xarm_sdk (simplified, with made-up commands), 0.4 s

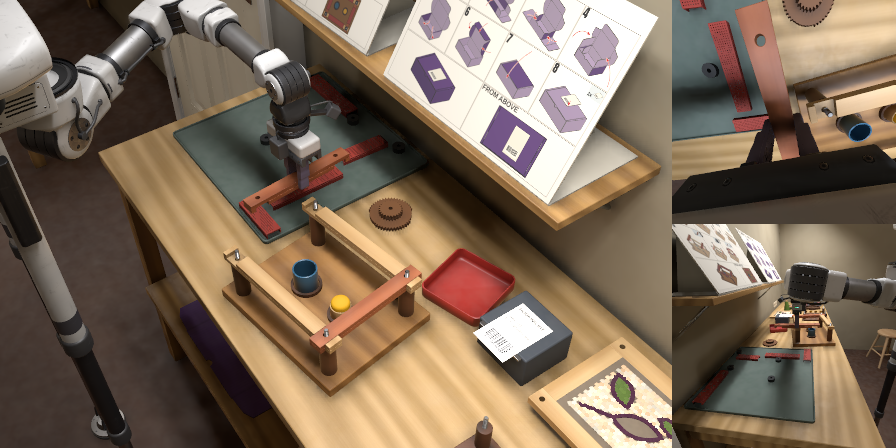R 614 -202 950, 0 -1 -100, 9 -100 1, 27. Base. Camera 49 -1279 2018, 37 61 -70, 83 -55 -4
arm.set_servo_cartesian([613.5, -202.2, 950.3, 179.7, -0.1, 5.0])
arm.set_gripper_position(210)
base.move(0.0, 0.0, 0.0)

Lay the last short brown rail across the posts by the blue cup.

arm.set_servo_cartesian([542.8, -262.8, 981.2, 179.7, -0.1, 7.7])
arm.set_gripper_position(1)
base.move(-0.2, 0.0, 0.0)
